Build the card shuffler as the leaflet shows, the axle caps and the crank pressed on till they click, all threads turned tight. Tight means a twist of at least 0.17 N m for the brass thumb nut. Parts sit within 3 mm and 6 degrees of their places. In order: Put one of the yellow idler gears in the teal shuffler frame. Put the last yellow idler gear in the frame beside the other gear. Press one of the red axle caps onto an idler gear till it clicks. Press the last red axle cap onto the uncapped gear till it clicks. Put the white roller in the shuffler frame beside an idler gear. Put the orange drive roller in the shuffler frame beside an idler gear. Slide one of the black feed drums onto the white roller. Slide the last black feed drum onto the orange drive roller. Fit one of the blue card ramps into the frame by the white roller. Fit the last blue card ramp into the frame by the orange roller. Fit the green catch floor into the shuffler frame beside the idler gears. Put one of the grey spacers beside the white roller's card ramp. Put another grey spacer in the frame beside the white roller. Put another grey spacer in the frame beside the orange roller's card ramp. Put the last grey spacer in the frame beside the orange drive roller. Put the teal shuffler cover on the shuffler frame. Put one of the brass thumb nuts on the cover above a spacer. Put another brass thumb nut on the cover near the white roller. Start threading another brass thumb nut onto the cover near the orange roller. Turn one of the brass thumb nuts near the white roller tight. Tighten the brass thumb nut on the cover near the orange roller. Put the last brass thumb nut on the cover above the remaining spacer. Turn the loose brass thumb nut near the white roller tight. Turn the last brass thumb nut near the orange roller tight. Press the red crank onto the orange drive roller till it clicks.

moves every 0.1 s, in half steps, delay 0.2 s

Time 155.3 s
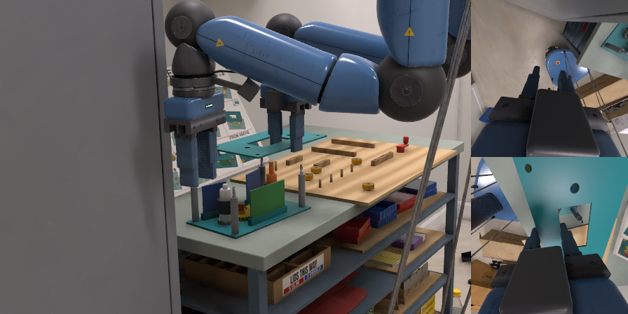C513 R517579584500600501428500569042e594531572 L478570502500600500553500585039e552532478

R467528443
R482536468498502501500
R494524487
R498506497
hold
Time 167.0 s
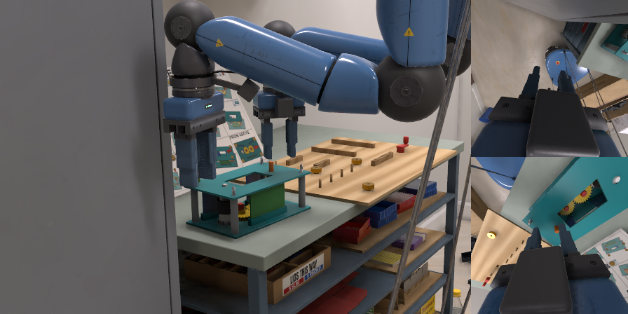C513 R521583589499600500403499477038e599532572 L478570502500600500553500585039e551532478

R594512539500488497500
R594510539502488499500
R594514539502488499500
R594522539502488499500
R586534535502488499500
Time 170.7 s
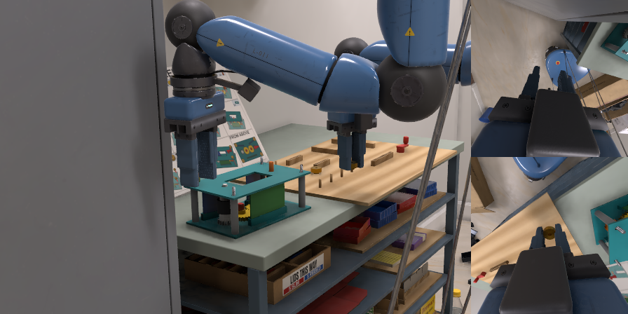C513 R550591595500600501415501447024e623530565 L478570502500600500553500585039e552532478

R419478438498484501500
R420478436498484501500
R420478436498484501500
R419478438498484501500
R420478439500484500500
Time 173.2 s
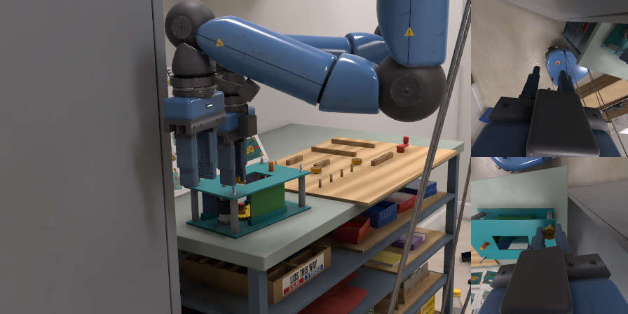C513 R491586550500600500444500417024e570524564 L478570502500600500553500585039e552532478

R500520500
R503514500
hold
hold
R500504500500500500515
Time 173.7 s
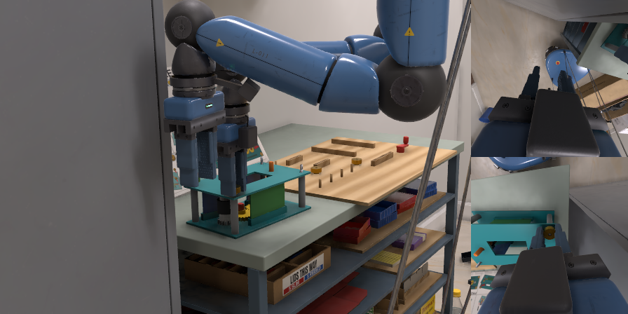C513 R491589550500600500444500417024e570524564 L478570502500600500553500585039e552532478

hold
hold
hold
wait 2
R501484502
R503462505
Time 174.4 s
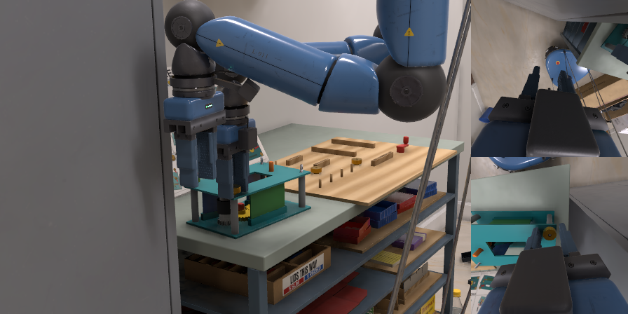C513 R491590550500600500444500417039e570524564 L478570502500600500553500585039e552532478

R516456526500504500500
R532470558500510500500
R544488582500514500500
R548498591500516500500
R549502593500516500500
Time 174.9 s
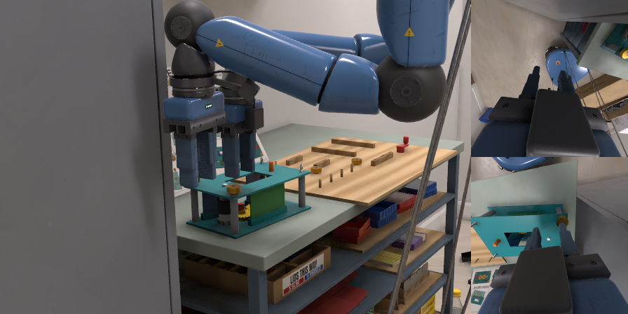C513 R497582561500600500438500421039e577527568 L478570502500600500553500585039e551532478

R549502590502514499500
R549502590502514499500
R548502591500516500500
R548504591500516500500
R548504591502516499500
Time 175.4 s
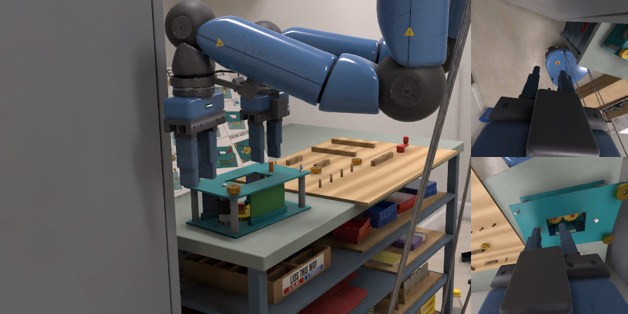C513 R511582586499600500427499431039e590530573 L478570502500600500553500585039e551532478

R548502591502516499500
R548502591502514499500
R548502591502514499500
R548502591502516499500
R548502591502516499500
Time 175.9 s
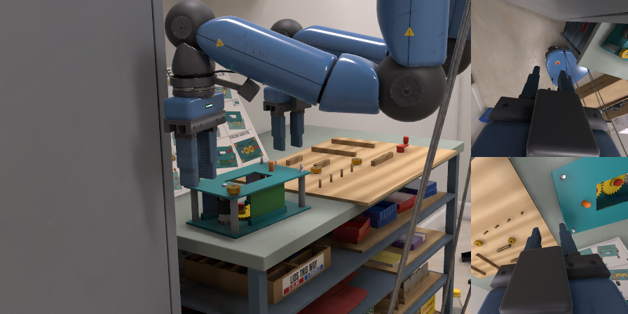C513 R524583612500600499418499443039e596531576 L478570502500600500553500585039e552532478

R548502591502516499500
R547506590502514499500
R547514590502514499500
R539534575503512500500
R526562550503508500500
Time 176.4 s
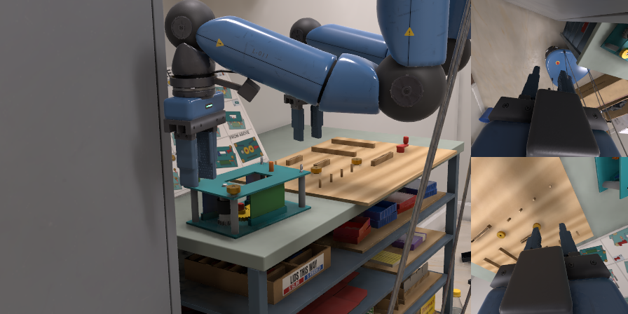C513 R538585637500600500410500456039e595531581 L478570502500600500553500585039e552532478

R512572528502504499500
R504564512
R500544503
R500518500
hold
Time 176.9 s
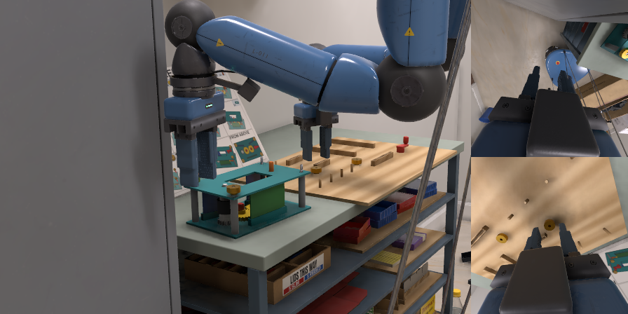C513 R542601644500600500409500459039e594530585 L478570502500600500553500585039e552532478

hold
R498512501
R498526501
R498528501
R500522500
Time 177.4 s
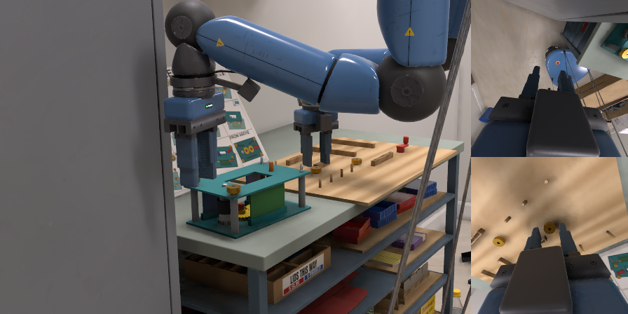C513 R542604644500600500409500459039e593530585 L478570502500600500553500585039e552532478

hold
R502502499
hold
hold
R500500500500502500461
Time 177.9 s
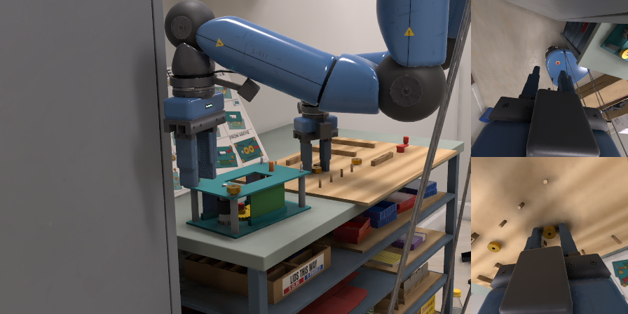C513 R542607644500600500409500459039e593530586 L478570502500600500553500585039e552532478

hold
hold
hold
hold
hold
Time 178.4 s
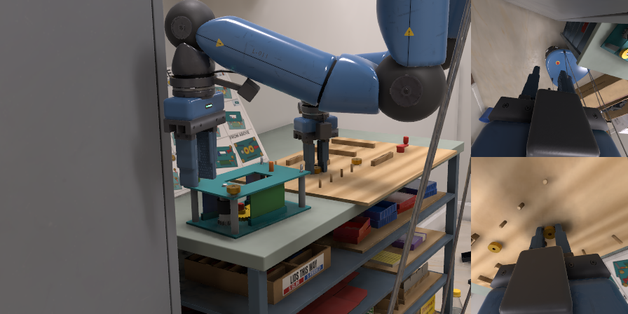C513 R542607644500600500408500460024e593530586 L478570502500600500553500585039e552532478

R499496498 L502500503
R489478488500498500500 L506504523500496500500
R476458473 L511510544500490500500
R461448452498496501500 L519514565500484500500
R446448435498496501500 L524518579500482500500
R441452427500496500500 L524518586500480500500
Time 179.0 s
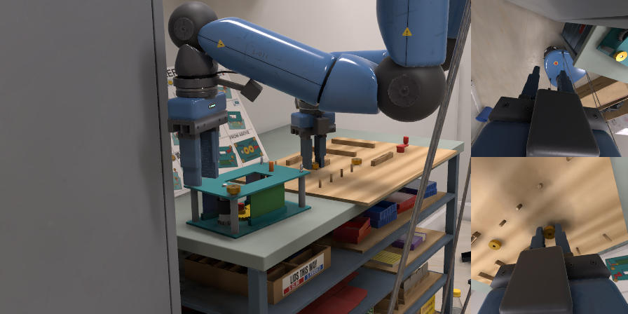C513 R538601640500600501409500459024e594530583 L480571509500600500548500588039e551532478

R437454425499496498500 L525518587503480500500
R437454425497496500500 L525520587503480500500
R437454425498494501500 L525520587502480499500
R438456426 L524520586502480499500
R440458430498496501500 L521522578502482499500
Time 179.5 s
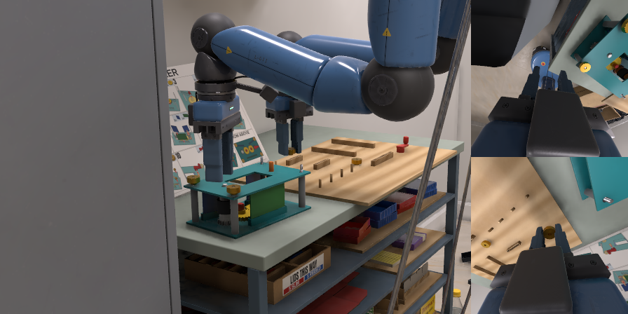C513 R521588620500600501411500455024e590530579 L487577533500600499531501595039e546532482

R450464440 L517522562502486499500
R463472455499498498500 L511520544501484502500
R478484476 L506512523501458502500
L503504508503428500500
L502500499502414499500
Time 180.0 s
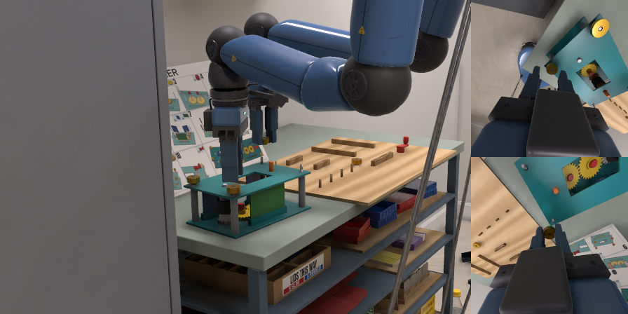C513 R508578604500600500412501452024e583528578 L492583550500600499512501599039e542531488

R503500500 L502498499500412500500
L500498500500412500500
L500500500500412500500
L500500500500412500500
L500500500500414500500
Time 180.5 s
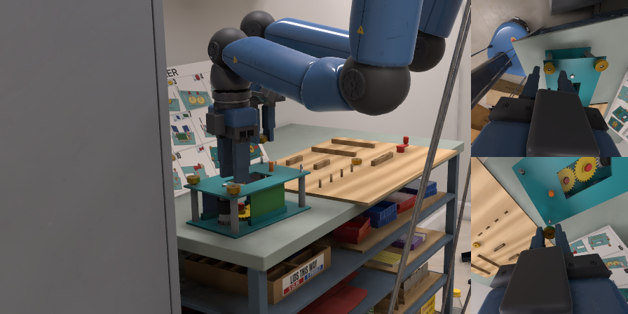C513 R507578604500600500412500452024e583528578 L492583550500600500435500576039e542531488

L500500500501414502500
L500500500501418502500
L502498499500450500500
L500498500500484500500
hold
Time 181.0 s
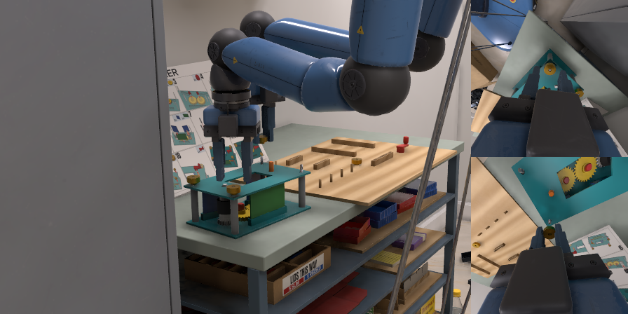C513 R507578604500600500412500452024e583528578 L492583550500600500400500508039e542531488

hold
R500514500
R500530500 L502502499
R500530500 L500514497
R500524500 L498524497
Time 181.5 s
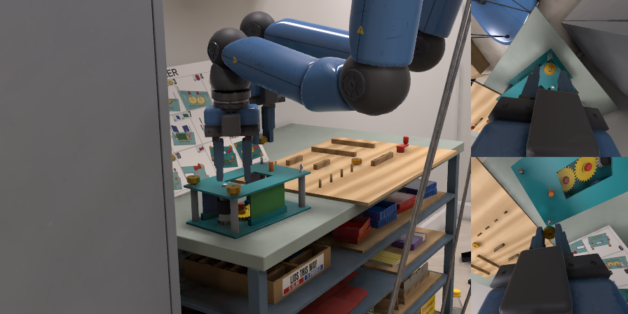C513 R507580604500600500412500452024e583528578 L492583550500600500400500506039e542531488

R500518500 L498526497
R499516498 L499522498
R500518500 L500512500
R500520500
R500512500
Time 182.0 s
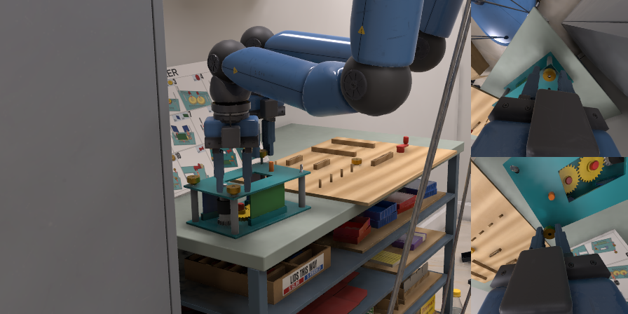C513 R507587604500600500412500452024e583529578 L492589549500600500400500506039e542531488

hold
R500502500 L500500500
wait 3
L498500501
hold
hold
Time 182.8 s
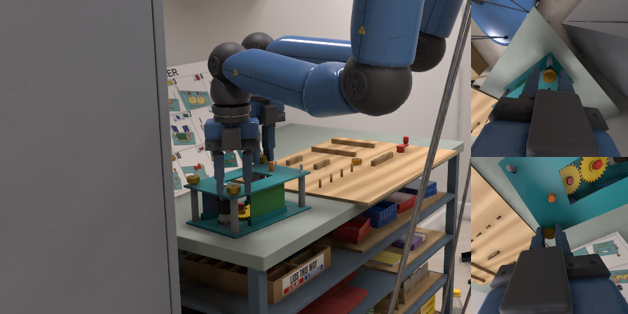C513 R507589604500600500412500452024e583528578 L492589549500600500400500506039e542531488

hold
L500498500500500500461
hold
hold
hold
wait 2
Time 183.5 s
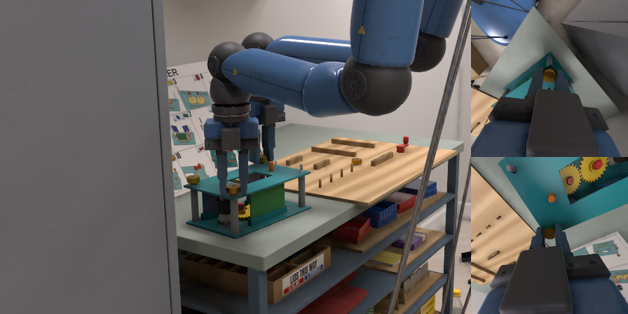C513 R507589604500600500412500452024e583528578 L491589549500600500400500506024e542531488

R500502500501524502500 L498500501500524500500
R500502500501568502500 L498500501500568500500
R500502500498596501500 L500500500500596500500
R500502500498606501500 L500500500500604500500
R500502500500608500500 L500500500499606498500
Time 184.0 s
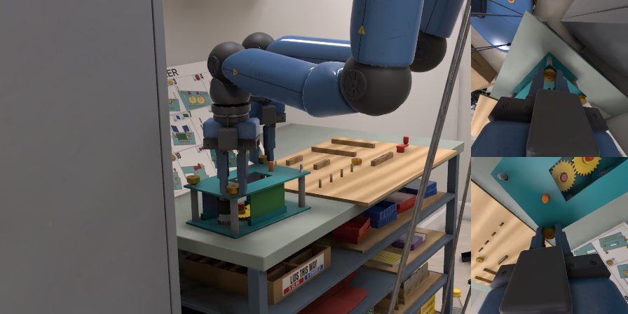C513 R507589604500600501401500484024e583529578 L491589549500600500408500539024e542531488

R500502500500608500500 L500500500500608500500
R500502500498608501500 L500500500500608500500
R500502500500606500500 L500500500500606500500
R500502500500606500500 L500500500500606500500
R500502500500608500500 L500500500500606500500
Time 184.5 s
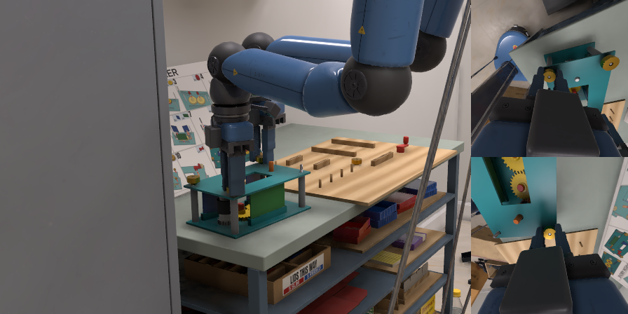C513 R507589604500600500435500576024e583529578 L491589549500600500486500599024e542531488

R500502500500608500500 L500500500500608500500
R500502500500608500500 L500500500498608501500
R500502500500608500500 L500500500500606500500
R500502500500608500500 L500500500500606500500
R500502500500608500500 L500500500498606501500
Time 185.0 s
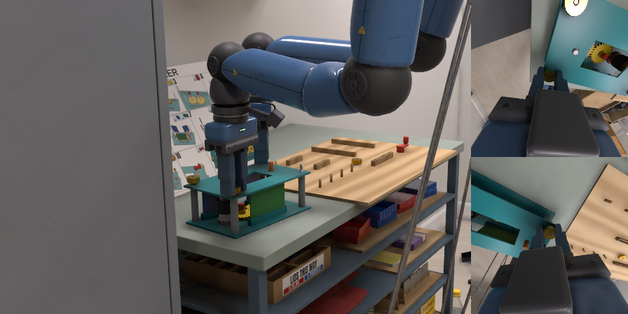C513 R507589604500600500531500595024e583529578 L491589549500600500577500563024e542531488

R500502500500608500500 L500500500500608500500
R500502500501608502500 L500500500500608500500
R500502500501606502500 L500500500498606501500
R500502500498606501500 L500500500500606500500
R500502500498608501500 L500500500500606500500
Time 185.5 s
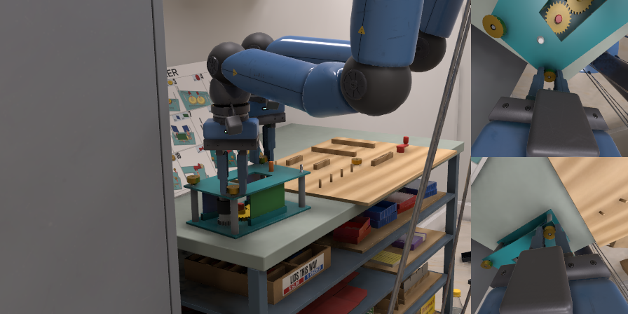C513 R507589604500600501598500522024e583529578 L491589549500600500594500467024e542531488

R500502500500608500500 L500500500500606500500
R500500500500608500500 L500500500500608500500
R500500500500608500500 L500500500500608500500
R500500500500606500500 L500500500500606500500
R500500500500606500500 L500498500500606500500
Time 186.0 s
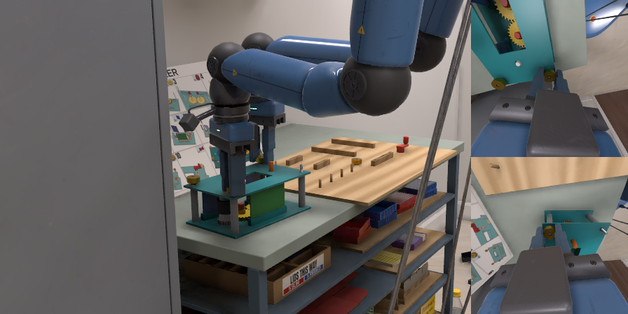C513 R507589604500600500569500428024e583529578 L491589549500600500520500402024e542531488

R500500500500606500500 L500498500500606500500
R500500500500582500500 L500498500500582500500
R500500500500540500500 L500498500500540500500
hold
hold
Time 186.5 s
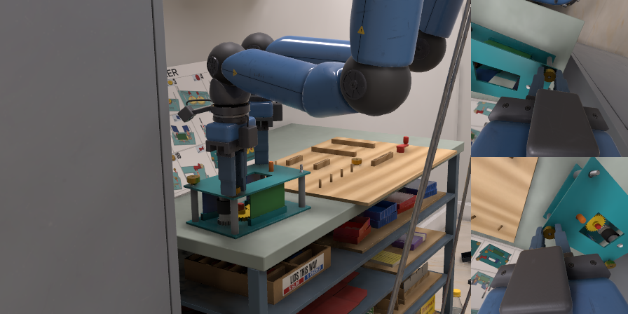C513 R507589604500600500489500401024e583529578 L491589549500600500438500422024e542531488

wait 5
R500500500500500500510 L500498500500500500510
R500500500500500500507 L500498500500500500508
hold
hold
hold
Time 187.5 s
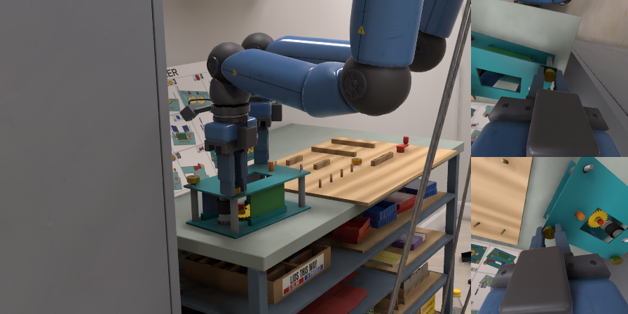C513 R507589604500600500487500401026e583529578 L491589549500600500437500423030e542531488

hold
R500500500500476500500 L502500499500476500500
R500500500500434500500 L502498499500434500500
R502500499500408500500 L500498500500408500500
R502500499500400500500 L500500500500400500500
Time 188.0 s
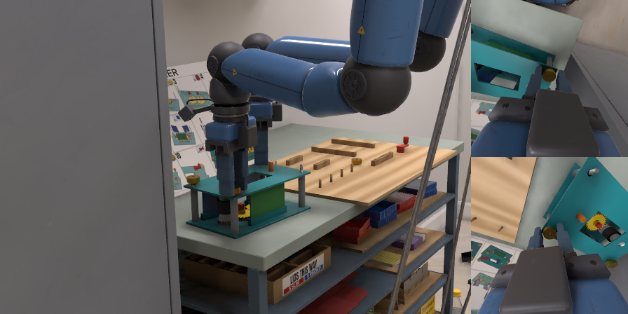C513 R507589604500600500511500401031e583529578 L491589549500600500457500410032e542531488

R500500500500398500500 L500500500500398500500
R500498500500398500500 L500500500500398500500
R500498500500398500500 L500500500500398500500
R500500500500398500500 L500500500500398500500
R500500500500398500500 L502500499500398500500
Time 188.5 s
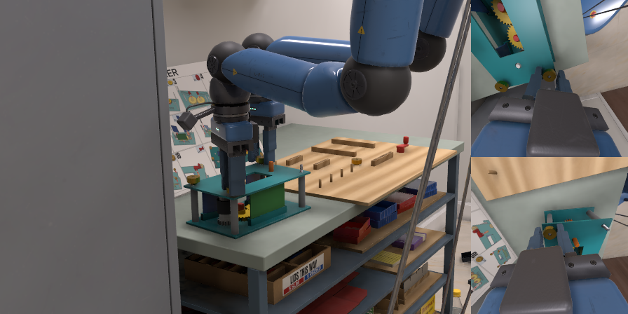C513 R507589604500600500589500453031e583529578 L491589549500600500550500414032e542531488

R500500500500398500500 L502500499500398500500
R500500500500398500500 L500498500500398500500
R502500499500398500500 L500498500500398500500
R502498499500398500500 L500500500500398500500
R500498500500398500500 L500500500500398500500
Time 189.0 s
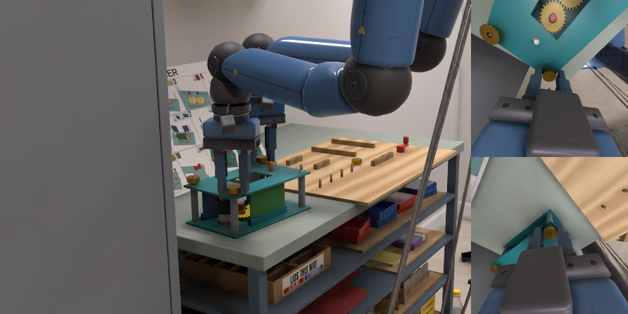C513 R507589604500600500588500548031e583529578 L491589549500600500600500494032e542531488

R500500500500398500500 L500500500500398500500
R500500500500398500500 L500500500500398500500
R500500500502398499500 L500500500500398500500
R500500500502398499500 L500498500500398500500
R500500500500398500500 L500498500500398500500
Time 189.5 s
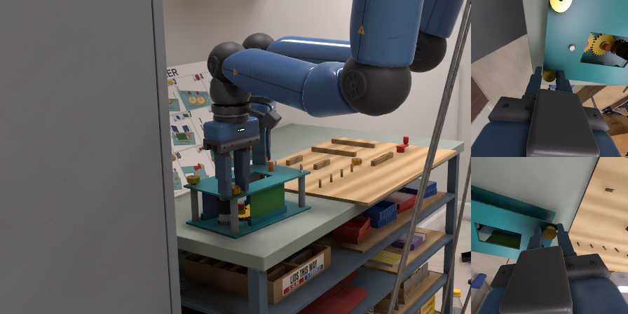C513 R507589604500600500499500600031e583529578 L491589549500600500552500585032e542531488

R500498500500398500500 L500500500500398500500
R500498500500398500500 L502500499500398500500
R500500500500398500500 L500500500500398500500
R500500500500398500500 L500500500501398502500
R500500500500398500500 L500498500501398502500
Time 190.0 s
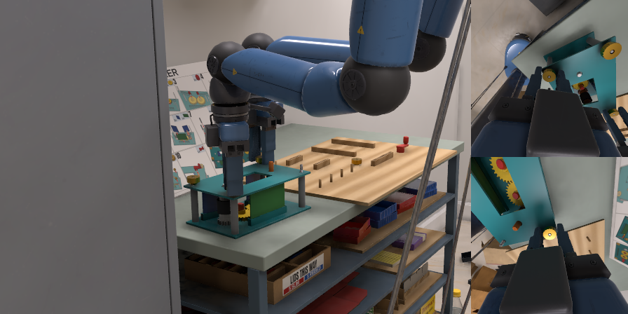C513 R507589604500600500422500562031e583529578 L491589549500600499467501594032e542531488

R500498500500398500500 L502498499500398500500
R502498499501398502500 L500500500500398500500
R500500500501398502500 L500500500500398500500
R500500500500398500500 L500500500500398500500
R500500500500398500500 L500500500501398502500
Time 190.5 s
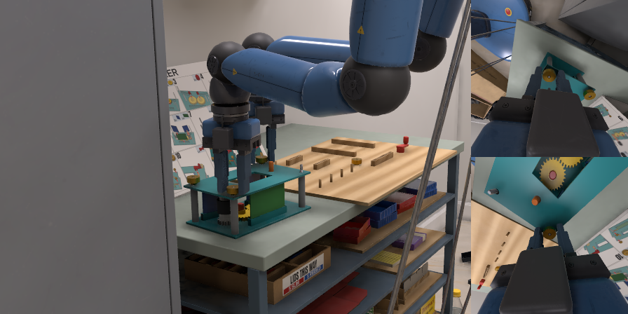C513 R507589604499600500405500469031e583529578 L491589549500600500403500525032e542531488

R500500500500400500500 L500500500501398502500
R502500499500422500500 L502498499500422500500
R500498500500462500500 L500498500500464500500
hold
hold
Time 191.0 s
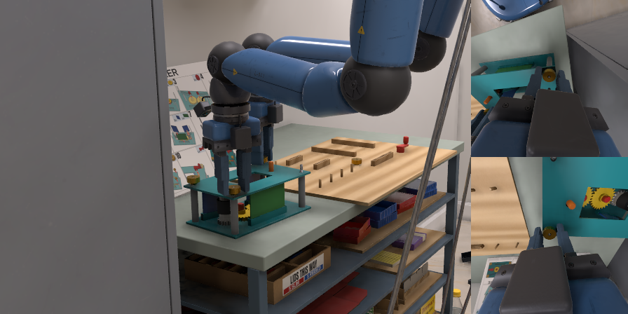C513 R507589604500600500451500413031e583529578 L491589549500600500412500452032e542531488

hold
hold
R502500499500500500469 L502500499500500500468
hold
L500500500
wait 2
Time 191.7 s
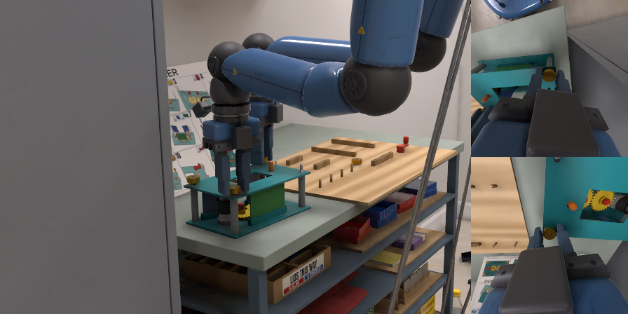C513 R507589604500600500451500413025e583529578 L491589549500600500412500452024e542531488

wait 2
R500500500
R500502500500508500500 L500502500500508500500
R500502500500544500500 L500502500500544500500
R500502500500582500500 L500502500500582500500
R500502500500600500500 L500502500500598500500
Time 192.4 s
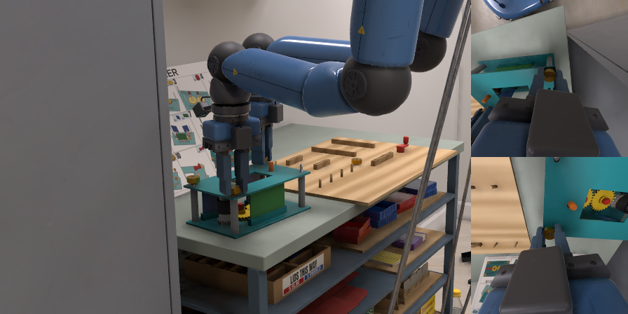C513 R507589604500600500445500416022e583529578 L491589549500600500409500458023e542531488

R500502500500602500500 L500502500500602500500
R500502500500602500500 L500502500500604500500
R500502500500604500500 L500502500500604500500
R500502500500604500500 L500502500500604500500
R500502500500602500500 L500502500499602498500
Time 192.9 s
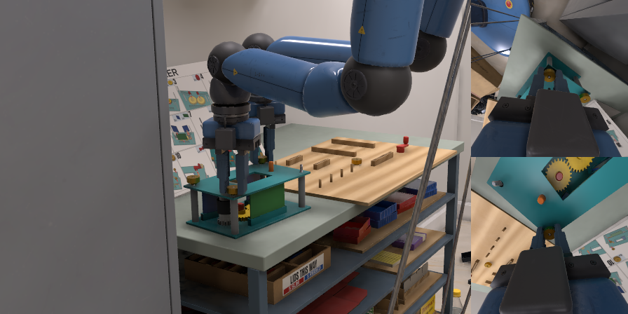C513 R507589604500600500400500495022e583529578 L491589549500600500413500549023e542531488

R500502500500602500500 L500502500499602498500
R501502502500602500500 L500502500500602500500
R501502502500602500500 L500500500500602500500
R500502500500604500500 L500500500500604500500
R500502500500604500500 L500500500500604500500
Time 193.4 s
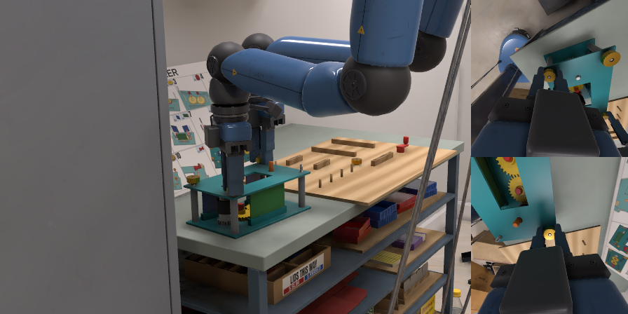C513 R507589604500600500441500580022e583529578 L491589549500600500492500600023e542531488

R500502500500602500500 L502500499500602500500
R500500500500602500500 L500500500500602500500
R500500500500602500500 L500500500500602500500
R502500499500602500500 L500500500500602500500
R502500499500602500500 L500500500500602500500
